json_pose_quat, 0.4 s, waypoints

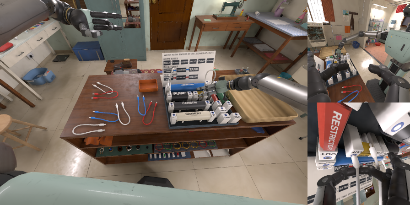R 737 -292 928, 44 62 -65, -70 69 18, 0, tips 0 -11 127, 23 78 145, 0 4 126, -23 78 145. L 599 236 1312, -32 -93 -17, -95 32 1, 43, tips 0 31 129, 23 -102 129, 0 -29 131, -23 -102 129. Base. Head 6 50. Camera 130 9 1475, 63 6 -77, 10 -100 0
{"right": {"position": [0.737, -0.292, 0.928], "rotation": [0.345, -0.315, 0.853, 0.233], "gripper": 0.000, "thumb": [0.000, -0.011, 0.127], "index": [0.023, 0.078, 0.145], "middle": [0.000, 0.004, 0.126], "ring": [-0.023, 0.078, 0.145]}, "left": {"position": [0.599, 0.236, 1.312], "rotation": [0.524, 0.449, -0.621, 0.372], "gripper": 0.043, "thumb": [0.000, 0.031, 0.129], "index": [0.023, -0.102, 0.129], "middle": [0.000, -0.029, 0.131], "ring": [-0.023, -0.102, 0.129]}, "base": [0.000, 0.000, 0.000], "head": [0.097, 0.881]}

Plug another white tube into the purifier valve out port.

{"right": {"position": [0.726, -0.297, 0.908], "rotation": [0.336, -0.311, 0.856, 0.238], "thumb": [0.000, -0.002, 0.124], "middle": [0.000, -0.008, 0.122]}, "left": {"position": [0.600, 0.236, 1.312], "thumb": [0.000, 0.032, 0.129], "index": [0.023, -0.102, 0.130], "middle": [0.000, -0.030, 0.131], "ring": [-0.023, -0.103, 0.129]}}
